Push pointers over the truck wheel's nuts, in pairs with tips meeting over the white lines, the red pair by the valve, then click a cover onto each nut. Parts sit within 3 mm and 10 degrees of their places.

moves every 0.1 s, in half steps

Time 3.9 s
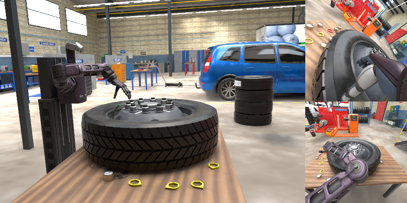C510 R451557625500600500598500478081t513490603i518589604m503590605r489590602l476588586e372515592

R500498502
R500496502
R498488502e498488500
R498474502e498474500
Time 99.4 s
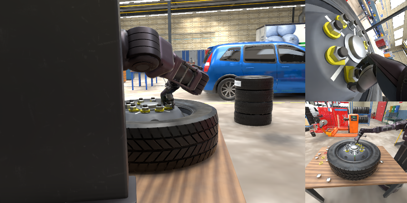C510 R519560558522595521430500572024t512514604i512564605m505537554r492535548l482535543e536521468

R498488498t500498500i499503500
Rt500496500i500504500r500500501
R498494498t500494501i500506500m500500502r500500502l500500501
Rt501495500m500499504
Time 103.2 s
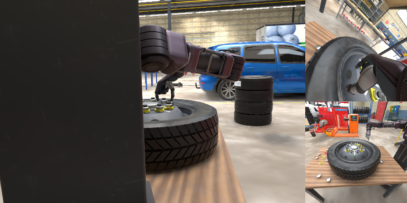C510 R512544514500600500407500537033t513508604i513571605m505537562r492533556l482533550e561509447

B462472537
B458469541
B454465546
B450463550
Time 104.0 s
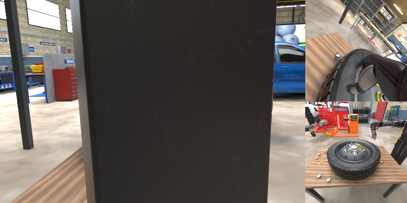C510 R512544493500600500401500512033t513508604i513571605m505537562r492533556l482533550e577509440

B439454560
B439453561
B439453561
B439453561
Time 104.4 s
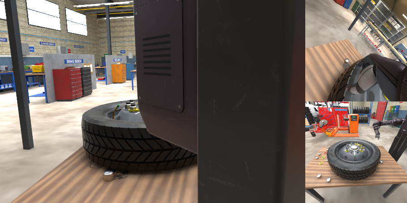C510 R515544476500600500400500492033t513508604i513571605m505537562r492533556l482533550e588509438

B440454560
B442455559
B442456558
B444458556
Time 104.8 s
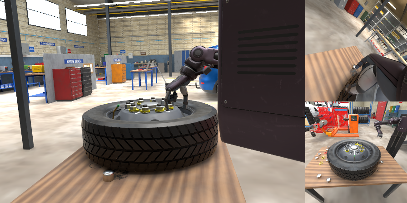C510 R521544463499600500403500476033t513508604i513571605m505537562r492533556l482533550e599509438

B446460553
B451463549
B453465546
B458468542
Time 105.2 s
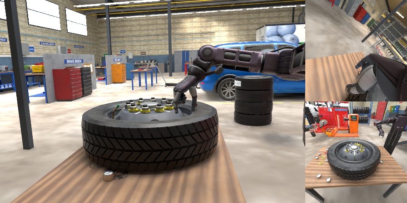C510 R527544453499600500408499462033t513508604i513571605m505537562r492533556l482533550e608509439

B461471538
B465475534
R498500498 B470479529
B475482524
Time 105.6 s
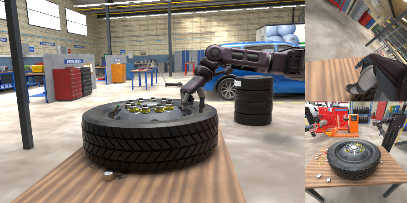C510 R533544446499600500412499453033t513508604i513571605m505537562r492533556l482533550e614509441

B481486519
B486490514
B491494509
hold
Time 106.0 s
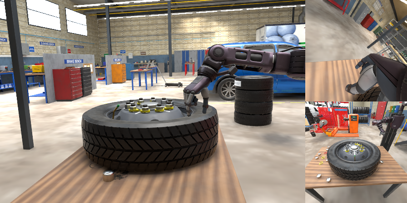C510 R535544443499600500414499449033t513508604i513571605m505537562r492533556l482533550e617509442

B499497502
B500494503
B500491505
B501487506
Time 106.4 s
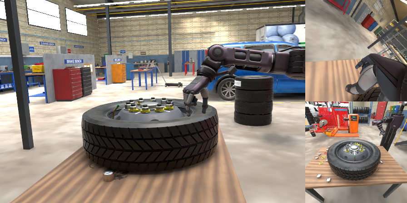C510 R535544444499600500415500448033t513508604i513571605m505537562r492533556l482533550e617509443

B501483508
B501479511
B500476513
B500472515
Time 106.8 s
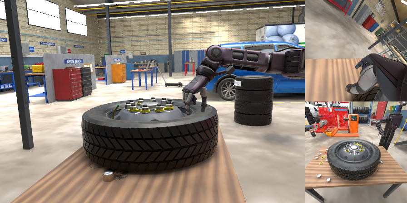C510 R535544450499600500416500446033t513508604i513571605m505537562r492533556l482533550e617509451

B501469516
B501466518
B501463520
B501460522
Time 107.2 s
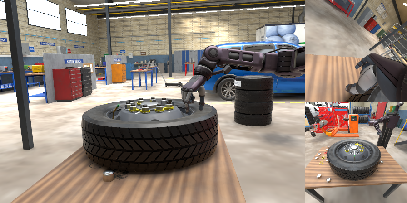C510 R535544458499600500419500441033t513508604i513571605m505537562r492533556l482533550e617509463

B502456523
B502453524
B502450526
B502449527
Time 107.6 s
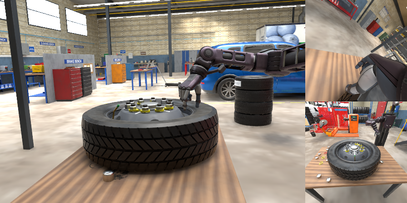C510 R534544469499600500423499436033t513508604i513571605m505537562r492533556l482533550e615509481

B502446529
B502444530
B502441531
B503441531
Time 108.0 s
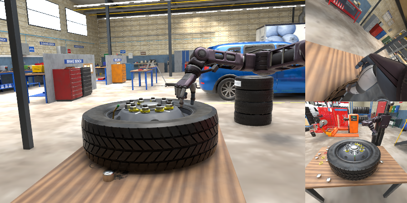C510 R532544483499600500429499429033t513508604i513571605m505537562r492533556l482533550e612509501

B503439532
B503436534
B503435534
B503434535
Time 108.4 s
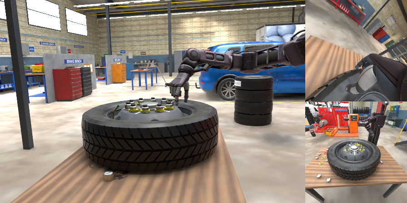C510 R528544496499600500435500424033t513508604i513571605m505537562r492533556l482533550e606509524

B503434535
B503432536
B503432536
B503432536
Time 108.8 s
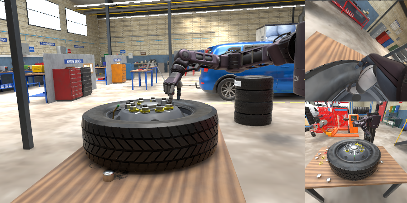C510 R522544514499600500444499417033t513508604i513571605m505537562r492533556l482533550e597509547

B503431536
B503432536
B503433536
B503434535
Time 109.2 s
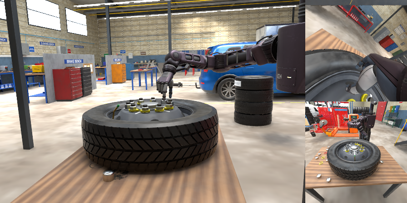C510 R515544529499600500453499412033t513508604i513571605m505537562r492533556l482533550e586509570

B503434535
B503434534
B503435534
B503437533
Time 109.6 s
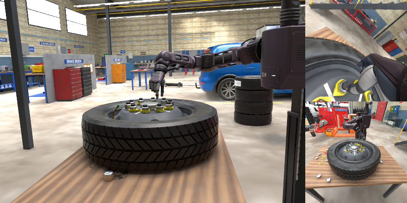C510 R506544543499600500462499407033t513508604i513571605m505537562r492533556l482533550e573509591

B503439533
B503440532
B502443530
B502445529
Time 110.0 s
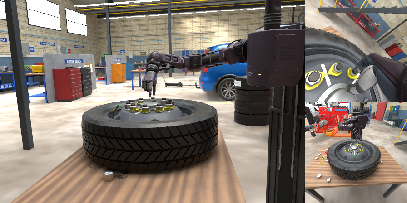C510 R497544554500600500471499404033t513508604i513571605m505537562r492533556l482533550e559509608

B502447528
B502449527
B502453525
B502455524
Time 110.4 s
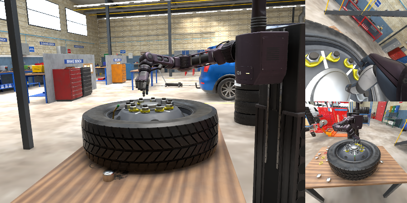C510 R488544564500600499478499402033t513508604i513571605m505537562r492533556l482533550e546509622

B501458522
B501461520
B501465519
B501468517
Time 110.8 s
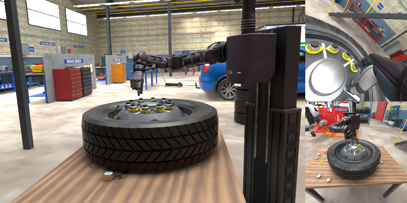C510 R481544570500600499484499401033t513508604i513571605m505537562r492533556l482533550e535509632

B501471515
B501475513
B501479511
B500482510
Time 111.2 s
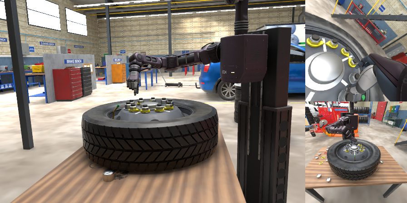C510 R476544575500600499488499401033t513508604i513571605m505537562r492533556l482533550e528509638

B500485508
B500489506
B500494503
hold
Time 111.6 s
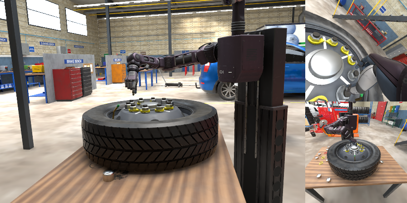C510 R474544576500600499490499400033t513508604i513571605m505537562r492533556l482533550e525509641

hold
hold
hold
hold
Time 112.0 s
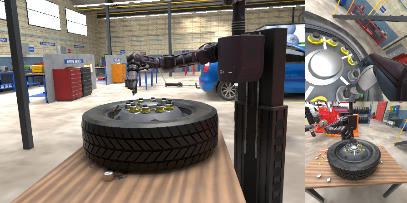C510 R474544576500600500490500400033t513508604i513571605m505537562r492533556l482533550e525509641

B499498500
B495490498
B489478496
B483467494
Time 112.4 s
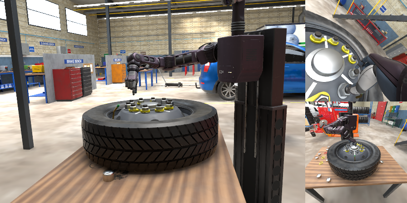C510 R474544580500600500490500401033t513508604i513571605m505537562r492533556l482533550e525509646

B478457492
B474450491
B472445490
B472445490
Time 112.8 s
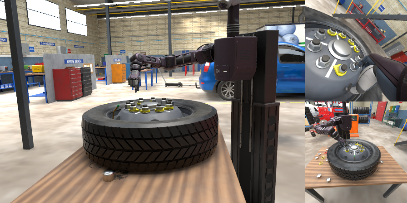C510 R476544607500600500487499401033t513508604i513571605m505537562r492533556l482533550e529509671

B474448490
B476452491
B480460493
B485470495
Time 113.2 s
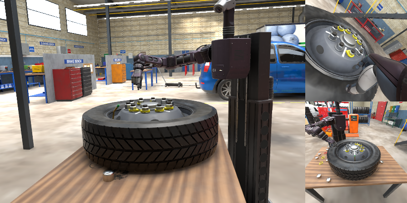C510 R478544631500600499485499401033t513508604i513571605m505537562r492533556l482533550e532509695

B491482497
hold
hold
hold
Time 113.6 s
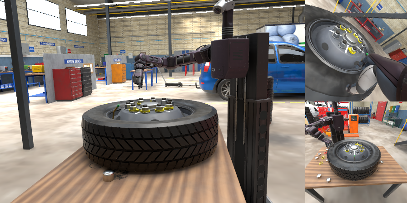C510 R479544639500600499484499401033t513508604i513571605m505537562r492533556l482533550e533509701

hold
hold
hold
hold
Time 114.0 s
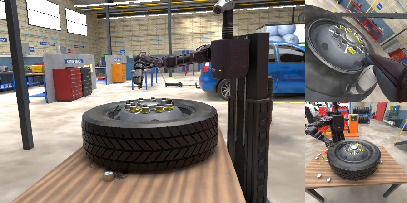C510 R479544639500600499484499401033t513508604i513571605m505537562r492533556l482533550e533509701

hold
Rm500500501
Rt500496500i501504500m500500507
Rt500490501i503511501m499506524
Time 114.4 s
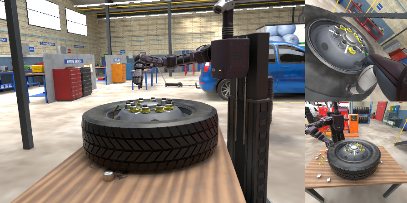C510 R479544639500600500484499401034t513508604i513572605m505537564r492533556l482533550e533509701

Rt500485499i505513500m499528538
Rt500486498i505512498m500548533
Rt500491498i504507498
Rt500495499m502528504
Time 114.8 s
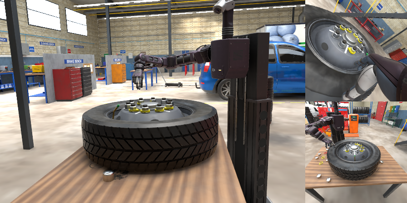C510 R479544639500600500484499401078t512492603i519585606m504578605r492533556l482533550e533509701

hold
hold
hold
R502488508t500506502i500497501m500497500
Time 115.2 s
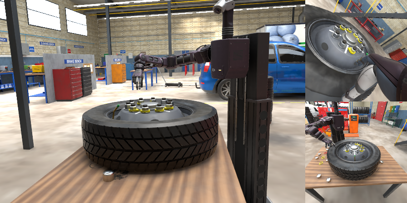C510 R479544639500600500484499401081t512489603i520588605m506589605r492533556l482533550e533509701

R504478520t500516502i500488501m500488500
R506476542t500515501
R511486564i500491499m500488500
R515504588t500498500i500503500m500499500
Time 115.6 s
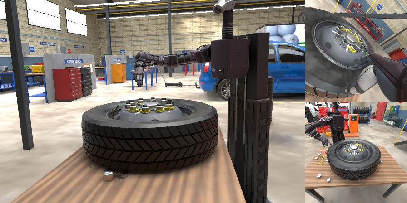C510 R480540649499600499484499401058t513505605i519575606m505576605r492533556l482533550e536507705

R517522602500502500500t500506500i500497500m500494500r500501498l501500499
R519544598500506500500t500504500i500499500m500499500r500501500l501500500
R523562586500512500500t500509499i500495499m500496499r500500499l500500499
R527580574502518498500t501510499i500496500m500496499r500500498l500500498
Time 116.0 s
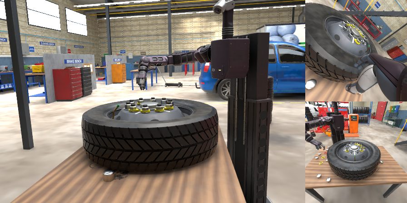C510 R484550668499600499478499402050t513511605i519573605m505573605r492534555l482533550e547504714

R529590564502524498500t500496500i500499500m500499500r500500501l500499500
R529594554502526500500m500501501l500500501
R530598550500528500500
R530598546500530500500m500501500
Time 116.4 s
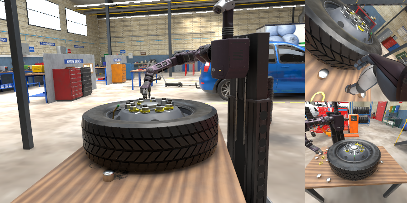C510 R489570680500600499461499408054t512506605i519573606m505573606r492534556l482533550e554501719

R530600544502532500500
R528600542502530500500
R528600538500526500500
R522588530500520500500
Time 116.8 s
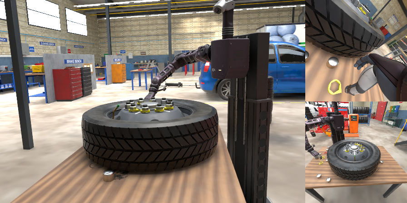C510 R494588687500600499445500417055t512505605i519573606m505573605r492534556l482533550e556504720

R516574520502516500500
R508554512502510502500
R506536504
R502522500500502500500
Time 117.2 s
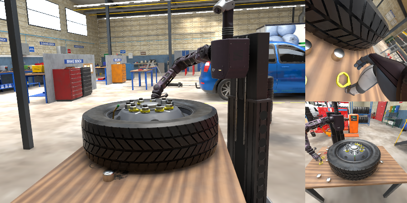C510 R497601691500600500438500421055t512505605i519573606m505573605r492534556l482533550e556510718

R500512500
hold
hold
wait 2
R500500498
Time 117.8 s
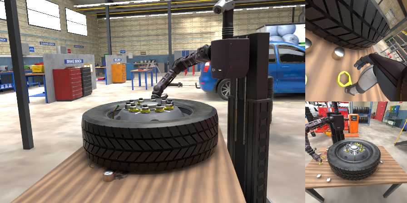C510 R496602691500600500438500422055t512505605i519573606m505573605r492534556l482533550e555512718

R498500496
hold
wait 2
R502498498
R504500498
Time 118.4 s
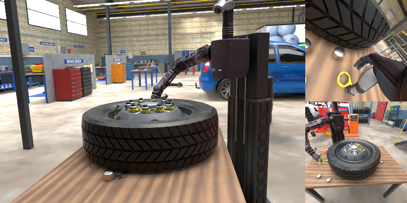C510 R496602691500600500438500422055t512505605i519573606m505573605r492534556l482533550e555512718

R504512496
R504524496502502502500
R502534496
R502538496
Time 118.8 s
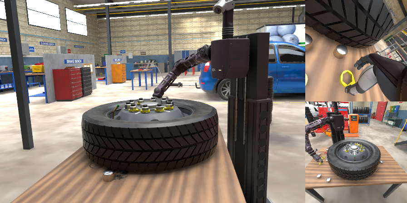C510 R497607690499600500437500422055t512505605i519573606m505573605r492534556l482533550e555515717

R502536498500500500500
R502530498t500504500i500496500m500494500
R500518498t500510500i500489500m500488500
R500512498t500510500m500488500
